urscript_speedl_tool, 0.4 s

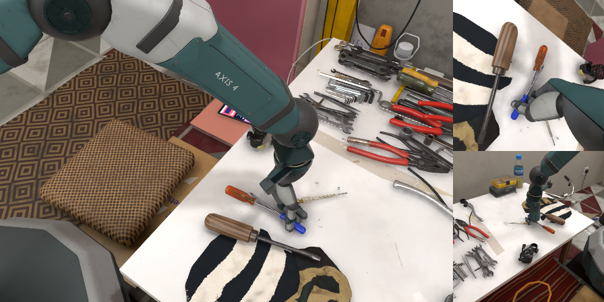R 141 672 400, 47 76 -45, -41 64 65, 0, tips 45 46 119, 21 49 122, 5 49 121. Camera 1086, 0 76 64, 100 0 0

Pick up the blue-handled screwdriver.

speedl(in_tool([-0.003, -0.011, -0.013, 0.00, 0.00, 0.00]), a=5)
rq_move(254)
set_thumb([0.000, 0.000, 0.000])
set_index([0.000, 0.000, 0.000])
set_middle([0.000, 0.000, 0.000])
